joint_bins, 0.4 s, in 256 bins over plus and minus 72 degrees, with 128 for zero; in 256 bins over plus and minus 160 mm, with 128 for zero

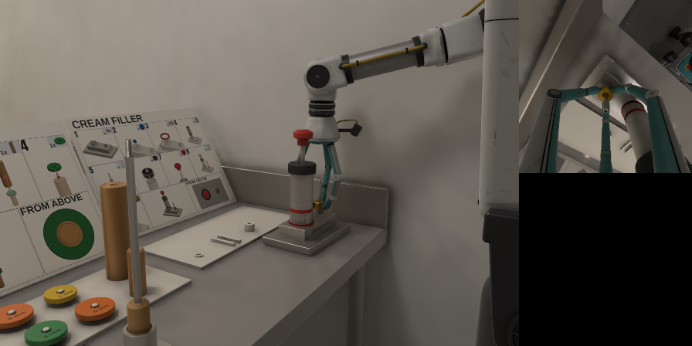R joints 65 78 -80 99 82 -76 -77, 484 -544 70, 0 0 -100, -15 99 0, 25, tips 0 -19 199, 17 9 199, -15 10 199. Torso joints 459. Base. Camera 1 391 371, 56 -80 -22, -82 -57 0

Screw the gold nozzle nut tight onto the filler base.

126 128 130 128 128 128 181 15 128 129 128 127 128 128 128 128 128 128 128 128 128
